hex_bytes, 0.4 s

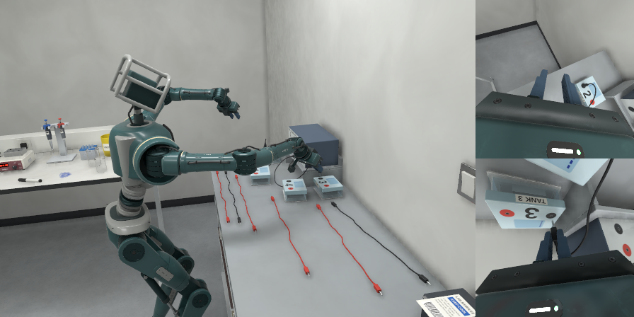R 319 658 1607, 55 71 43, -61 -1 79, 11. L -48 518 2103, 34 71 62, 88 0 -48, 30. Base. Camera 765, -2 34 94, 100 6 0

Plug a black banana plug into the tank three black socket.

83E7F7837800800800FFF800800800800800800BAB800800800
